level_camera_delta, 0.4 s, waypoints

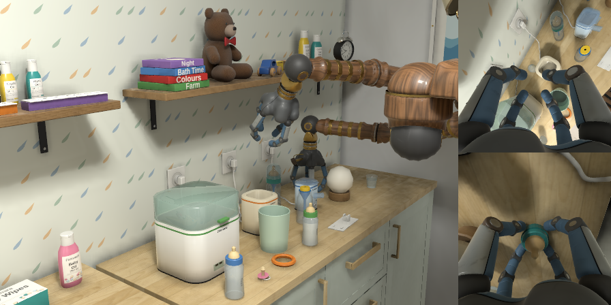R 338 692 2131, 0 100 0, 3 0 100, 59, tips 0 -38 179, 39 0 179, 0 40 179, -39 0 179. L 119 348 1654, -29 81 51, 83 -5 55, 50, tips 0 35 179, 35 0 179, 0 -35 179, -34 0 178. Base. Camera 1561, 0 24 97, 100 2 0

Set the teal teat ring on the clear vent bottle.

R500500500500500500479t500518493i475500489m500476489r525500489 L455448465510500506501t500500500i501500500m500500500r500500500 B500500500
